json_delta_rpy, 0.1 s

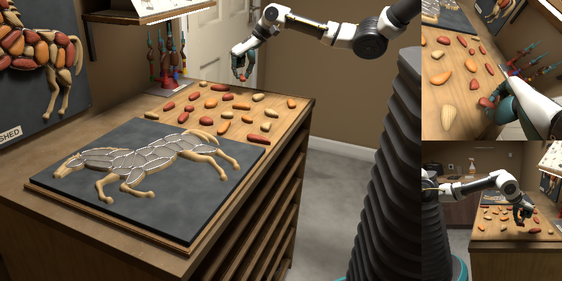R 552 -412 81, 0 0 -100, 96 28 0, 5, tips 15 33 124, 15 62 125, 6 44 66, -9 40 58, -21 39 53. Base. Camera 386 789 471, 20 -86 -47, -97 -22 -1

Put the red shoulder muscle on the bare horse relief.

{"arm": {"position": {"x": -0.4, "y": 0.1, "z": 0.8}, "grip": 0.00}}
